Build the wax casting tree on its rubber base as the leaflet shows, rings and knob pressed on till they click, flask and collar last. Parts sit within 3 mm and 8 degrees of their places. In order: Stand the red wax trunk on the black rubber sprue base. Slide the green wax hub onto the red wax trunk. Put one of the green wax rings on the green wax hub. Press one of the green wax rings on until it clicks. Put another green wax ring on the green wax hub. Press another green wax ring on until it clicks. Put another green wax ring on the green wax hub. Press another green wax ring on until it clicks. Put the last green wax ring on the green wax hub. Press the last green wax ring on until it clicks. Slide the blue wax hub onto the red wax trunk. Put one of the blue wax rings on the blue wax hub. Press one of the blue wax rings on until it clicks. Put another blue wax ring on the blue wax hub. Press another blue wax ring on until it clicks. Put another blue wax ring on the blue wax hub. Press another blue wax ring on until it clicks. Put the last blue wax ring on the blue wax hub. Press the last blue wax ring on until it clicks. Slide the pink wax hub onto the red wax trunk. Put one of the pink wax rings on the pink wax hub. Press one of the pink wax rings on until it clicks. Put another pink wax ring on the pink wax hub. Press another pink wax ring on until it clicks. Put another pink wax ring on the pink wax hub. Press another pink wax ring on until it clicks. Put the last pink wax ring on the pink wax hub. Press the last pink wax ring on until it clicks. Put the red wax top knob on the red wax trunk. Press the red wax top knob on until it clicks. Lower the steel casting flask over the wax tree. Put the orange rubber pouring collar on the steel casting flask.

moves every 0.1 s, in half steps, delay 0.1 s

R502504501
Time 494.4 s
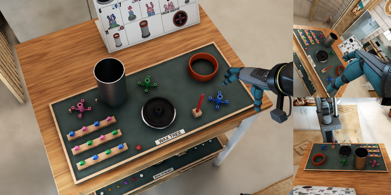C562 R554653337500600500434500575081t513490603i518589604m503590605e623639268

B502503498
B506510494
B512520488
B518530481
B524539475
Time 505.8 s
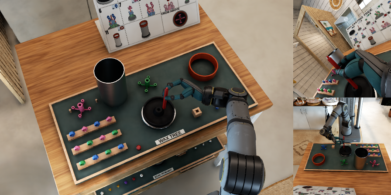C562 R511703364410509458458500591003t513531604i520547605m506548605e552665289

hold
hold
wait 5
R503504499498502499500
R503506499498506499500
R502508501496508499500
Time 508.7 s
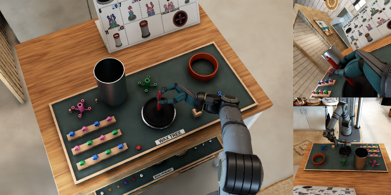C562 R508710364407509464464503593006t513529605i520548606m506548605e551665289

Rt500497500i500503500m500503500
Rt500495500i500506500m500505500
hold
Ri500503500
hold
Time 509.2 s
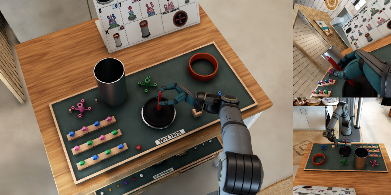C562 R508710364407509464464503593017t513524605i520554606m506554605e551665289

hold
R520500503
R536498512501500498500t500499500i500501500m500501500
R538498523502504490500t500497500i500503500m500504500
R525500531503508480500
R506504539506514468500
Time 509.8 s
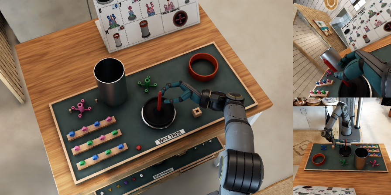C562 R512710367407512465465503594021t513522605i520556606m506557605e552665290

R493508545507518460500i500501500
R486510546507520455500
R480514546507522455500
R475514544508522456500
R469518542508522456500
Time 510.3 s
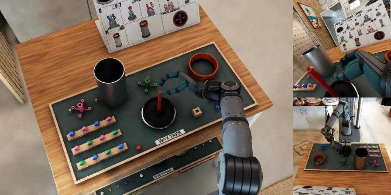C562 R510713377411540478479507598024t513521605i520558606m506559605e550664288

R466518538508520456500
R462518537507520453500
R462518537507520453500
R462520537508522456500
R465522536508522456500
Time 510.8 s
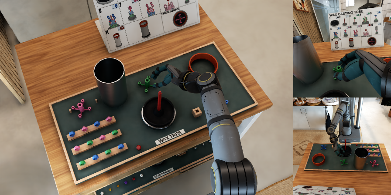C562 R503718387427568493496506600024t513521605i520558606m506559605e546663285

R468524533508520458500
R475524525507516466500
R483524515505512476500
R493518506505506487500
R497510501
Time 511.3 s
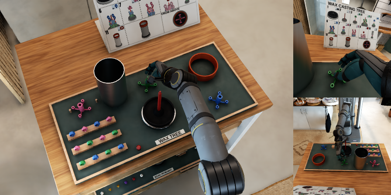C562 R498723393446584504509501600024t513521605i520558606m506559605e540665287

hold
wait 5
R503500497
R505500498
hold
hold
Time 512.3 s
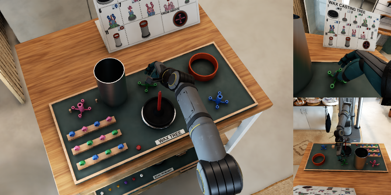C562 R497724394447585505509500600024t513521605i520558606m506559605e540665287

hold
R502516494498502499500
R502532494
R502540494
R503536497t500504500i500496500m500497500
R503522497t500507500i500494500m500494500
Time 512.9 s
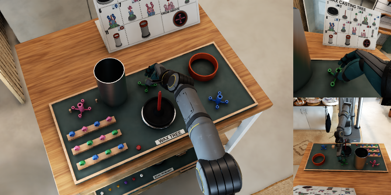C562 R497728394447585505510501599024t513521605i520558606m506559605e539665288

R503512497i500494500
Rt500506500i500493500m500494500
R503504497t500501500i500498500m500494500
Rm500496499
Rt500508498i499496499m499499499
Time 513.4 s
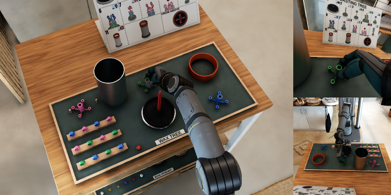C562 R498730394447585505510500599013t513526606i521552606m506552606e539666289

R501502496t500513496i499494498m499498498
Rt500514496i499493498m499497498
Rt501511497i499494498
hold
hold
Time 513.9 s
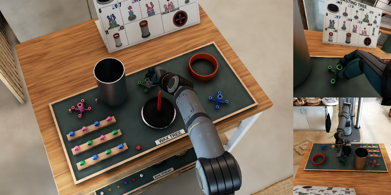C562 R498730393447585505510501599011t513527605i521551606m505551605e539666289

R503484497
R504462495500498500500t501511497i498493498
R505430487500490500500m500496499
R509408476500482500500
R514392465501472498500t501512496
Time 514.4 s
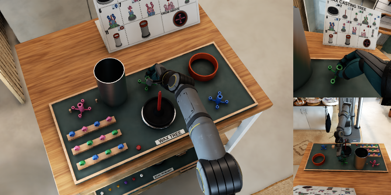C562 R498725393447585504509501600011t513527605i520551606m505551605e540665287

R517382457501466498500
R516378453501464498500t501513496i499492497
R518378449501462498500m500495498
R520382441501462498500
R525392430501462498500
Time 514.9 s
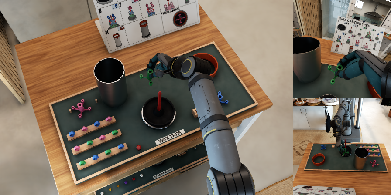C562 R501701385449586493486500599011t512528605i521551606m505551605e545662281

R528422416499464497500
R531452409499468497500
R526488420498474499500
R521508440500482500500
R512516464
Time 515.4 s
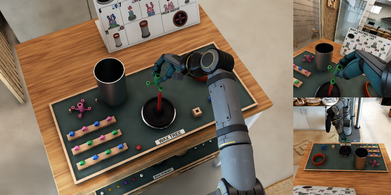C562 R506685368454587481462500593011t512528605i521551606m505551605e549661273

hold
R503504493498498499500
Rt503513496
hold
hold
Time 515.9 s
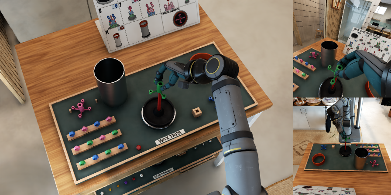C562 R507687364455587478458501591011t512528605i521551606m505551605e550660271

hold
R501504496502504494500
R502506494504506491500
R502512494504506491500
R502518494503504493500
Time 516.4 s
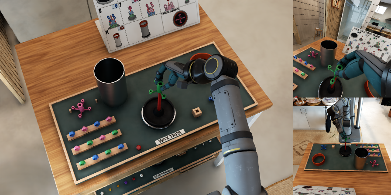C562 R507688364457588480459501591011t513527605i521551606m505551605e550660270

R501522496
R502522494
R501522496
R501520496
R501516496
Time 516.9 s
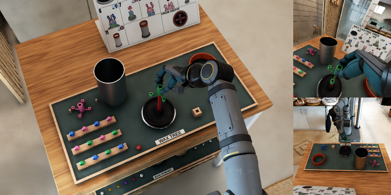C562 R508691364459589481461501592011t513527605i521551606m505551605e551660268

hold
hold
hold
R503522497
R503544497
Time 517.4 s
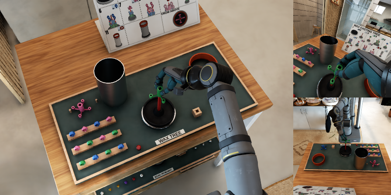C562 R508693364459590481461501592011t513527605i521551606m505551605e551660268

R503570497
R501584498
R501592498
R501592496
R503580497
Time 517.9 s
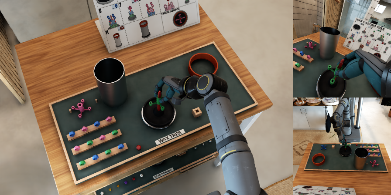C562 R507709364459589481461502592011t513527605i521551606m505551605e551660268

R503564497
R503544497
R501530496
R501516496
hold
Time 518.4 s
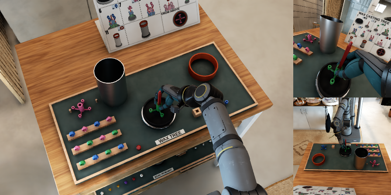C562 R508720364459589481461501592011t513527605i521551606m505551605e550660270

hold
hold
Rt501506498i499496499m500497499
Rt499500500i500499500m500499500
Rt500499500i500501500m500501500
R501500496t500499500i500502500m500502500
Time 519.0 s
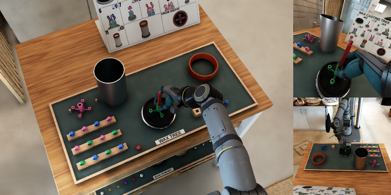C562 R508720364459589481461501592013t513526605i521551606m505551606e550660270

Rt500498500i500503500m500503500
Rt500498500i500503500m500503500
Rt500496500i500504500m500505500
Ri499503500m500503500
Rt500498500
hold
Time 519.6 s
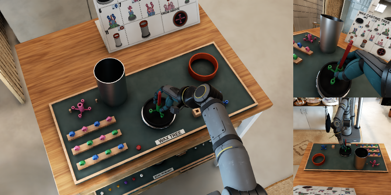C562 R507720364459589481461502592022t512522605i521556606m505557605e550660270

hold
R510484502
R518466505500498500500
R524450511505492498500
R521442517508482497500i500501500m500501500
R511436526513472494500t500498500i500502500m500502500
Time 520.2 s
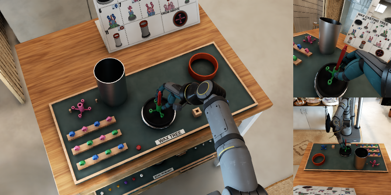C562 R509716365460590481460501591023t512521605i520557606m505557606e550660270

R500434532516464491500
R481438538519460490500
R466446538521460491500
R450460530518460492500
R438474517518462492500
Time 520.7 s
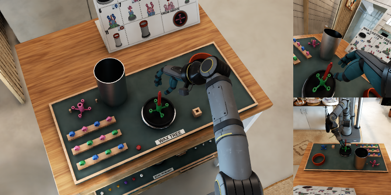C562 R508703372470594483438495578027t512520605i520559606m505559606e547662279

R431492497518462492500
R427508478521462491500
R429520462521460491500
R435528451521460491500
R440532445519458490500
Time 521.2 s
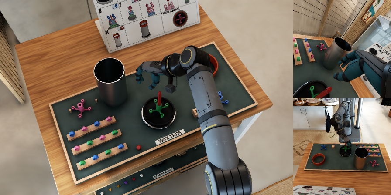C562 R494701372481598489418490556027t512520605i520559606m505559606e543663285

R445536442519460490500
R448536439519458490500
R451538438520460493500
R454538437518458492500
R454540437519460490500
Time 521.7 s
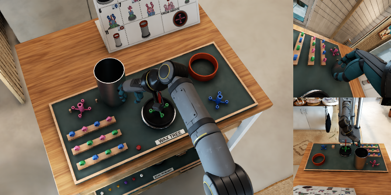C562 R482708361490599499404490528027t512520605i520559606m505559606e543662280

R455544438519458490500
R457546440519460490500
R461552444519460490500
R467554453518462492500
R477552465514470492500
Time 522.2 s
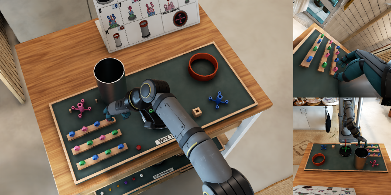C562 R472717349495599511400496497027t512520605i520559606m505559606e542662277

R485544477508480495500
R494530487505490498500
hold
hold
hold
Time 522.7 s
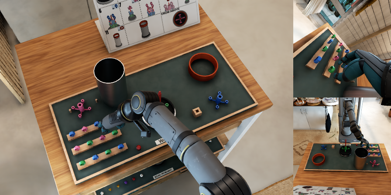C562 R469725345497598518402500482027t512520605i520559606m505559606e541662278

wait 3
R505516498498500499500
R506530496
R506540496
R503534497t500505500i500495500m500497500
R503524497t501506499i500496499m500498499
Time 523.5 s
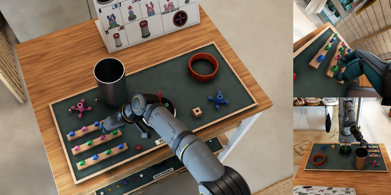C562 R469729345497599517402500482027t512520605i520559606m505559606e541662278

Rt501516496i499492498m500493498
R503506497t500503499i500497499m500499499
Rt501508498i499494499m500496499
Rt502512496i499491497m500495498
Rt502514496
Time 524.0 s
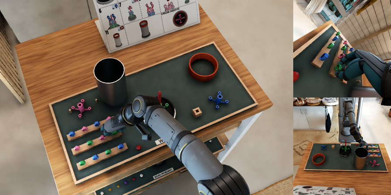C562 R469732345497599517402500482016t512526604i520555605m505554604e540662279

Rt502511497i499492498
Rt503508498i499493498m500501501
Rt503504499i499493499
Rt503501500i499494499m500503502
Rt502500500i499495499m500503501
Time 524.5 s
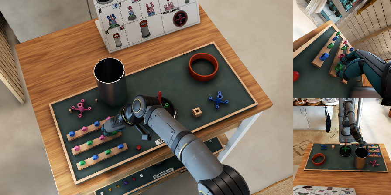C562 R469732345497599517402500482012t512529604i521556606m505551603e540662279

Rt502500500i499496499m500503501
Rt501500500m500503501
Ri499497499
Ri500498499
Rt501501500m500501500
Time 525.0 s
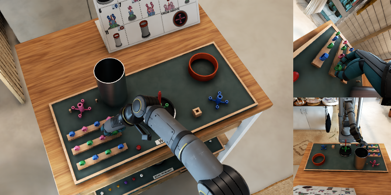C562 R469732345497599517402500482017t513525604i520554605m505555605e540662279

Rt501502500
R501498498t501505499i499497499m500499499
R503484497t501506498i499496499m500498499
R507470498
R526460504
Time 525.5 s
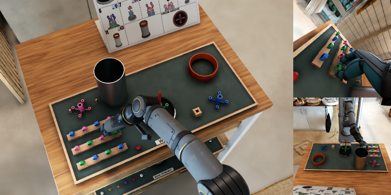C562 R469732345497599517402500482016t513526604i520554605m505554604e540662279

R551460513500502500500t501507498i499494499m500498500
R583464523500504500500t501510497i499493498m500497499
R606466530
R620468533500506500500t502508498
R624468535t502506499i499494499m500501501
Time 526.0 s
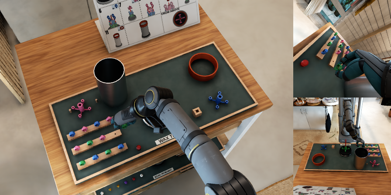C562 R481724348497598517401500484013t512528603i520555605m505551603e544661276

R622470534500506500500t502505500
R616476534t502504500i499494499
R595486526500504500500t502502499i499495498m500502500
R570496518t502501499i499496499
R539500509i499497499m500502500
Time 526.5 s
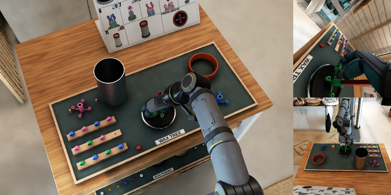C562 R505718356497598517401499487014t513526605i520554606m505552604e548661274

Rt501501500m500502501
Rt500504499i500497499m500501500
Rt500507499i500496499m500499500
hold
Ri499496499
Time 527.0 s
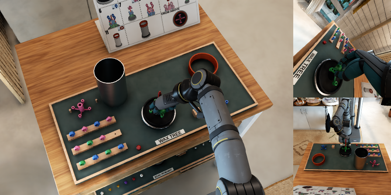C562 R510717358498598517401500487016t513525604i520554605m505554604e548661275

Rt502505499
Rt502503499
Rt501502499i500496499m500501500
R503502497t501501499i500497499
Rt500501500
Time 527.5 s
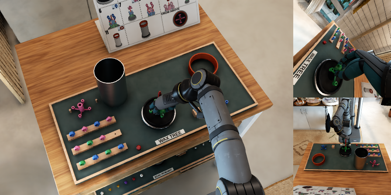C562 R510717357498598517401500487016t513526604i520554605m505553604e548661275

Rt500502500
R501504498501500496500t501507499i499496499m500499500
R501508498501498492500t501508498m500498500
R501512498501496492500t501506499m500499500
R503514499501494496500t501503499
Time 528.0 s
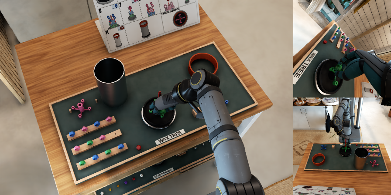C562 R510718358499598517401502487015t513526604i520554605m505553604e548661275

R503510497501492498500t501502499i500497499m500501500
R503506497500490500500t501501500
Ri500498500m500502501
R503502497t501503500i499497500
hold
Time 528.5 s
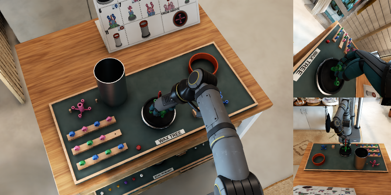C562 R510720358500598518402504482017t513525605i520554605m505554605e548661277

Rt501502499
Ri500498499
hold
Rt500502500
hold
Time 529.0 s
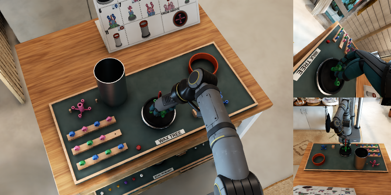C562 R510720358500598518402504481017t513525604i520554605m505555605e548661277

Rt500505499i500497499m500499499
Rt500504499i500498500
hold
Rt501502500
Rt501501500m500501501
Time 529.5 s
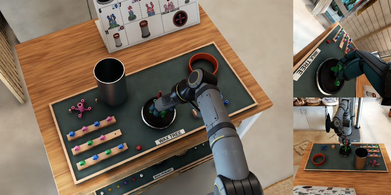C562 R510720358500598518402504481016t512526604i520555606m505554604e548661277

R503502499501500498500
R501504498500500494500
R501504498t500501500i500499500
R501502496500500494500t499500500i500501500m500499499
R501502496t500499500m500500499
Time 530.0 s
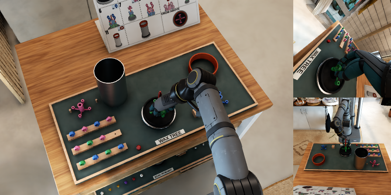C562 R510720358503598518402506481017t513525605i520554606m505555605e547661277

Rt500498500i500502500m500502500
Rt500498500i500502500m500503500
Rt500498500i500502500m500501500
hold
hold
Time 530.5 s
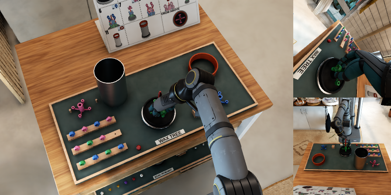C562 R510720358504598518402508481022t512522605i521557606m505556605e547661277

R503500497
Ri499499500m500500501
R503488497
R501472496499500502500
R496462494500500506500
R488470491498498516500
R483486489498498521500
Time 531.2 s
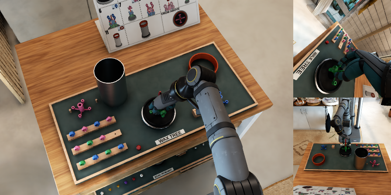C562 R509716357502598517402506481022t512522605i520556606m505556606e547661277

R483498489498498523500
R488508491498498516500
R496514494
R501520496
R503520497
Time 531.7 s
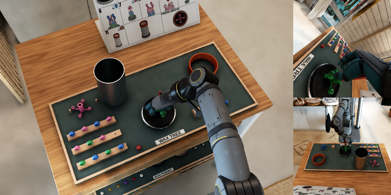C562 R506716356490598516402494480022t512522605i520556606m505556606e548661276

R503520497
Rt501500500
R501512498
R499502497
R499490497
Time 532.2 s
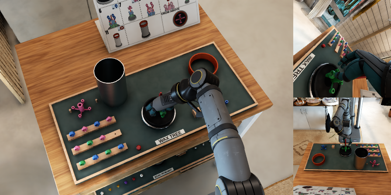C562 R506716356491598516402494480020t510523604i520556606m505556606e548661276

R497478497t504498501
R499474497t503499500
Rt500499500
Rt499500500
hold
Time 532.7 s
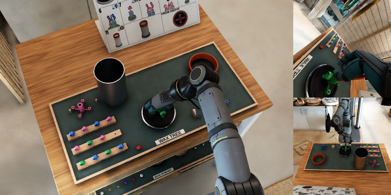C562 R506713356490598516402494479022t514521605i520556606m505556606e548661276

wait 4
R495492492
R484486485498500499500t500499500i500502500m500502500
R457492466494500498500t500498500i500503500m500503500
R431508450491500495500
R407526434490502494500
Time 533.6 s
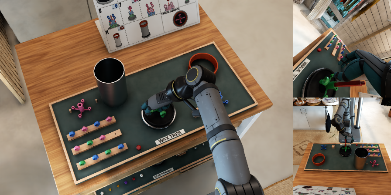C562 R502711353491599514402494480025t513520605i520558606m505558606e548661275

R396534426490502494500
R391540421488502493500
R391542421488502493500
R393542422488502493500
R398542426490502494500
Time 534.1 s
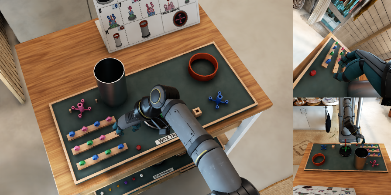C562 R479719338497600506402498481027t513520605i520559606m505559606e546660272

R418540440491500496500
R442534456493500497500
R471522476
R490510487
hold
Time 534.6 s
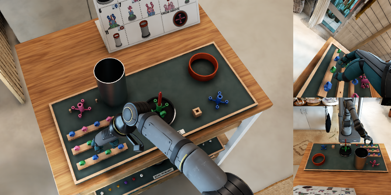C562 R465726328500600500402500482027t513520605i520559606m505559606e542661274

hold
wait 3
R503516499
R503530499
R503538499
R503534497t500504500i500495500m500496500
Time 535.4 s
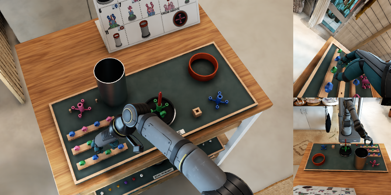C562 R465728328500600500402500482027t513520605i520559606m505559606e542661275

R503522497t500505499i500496499m500498499
R501512496t501515497i500492498m500493498
Rt500502499i500498499m500498499
Rt501509498i499494499m500495499
Rt502517494i498489497m500493497
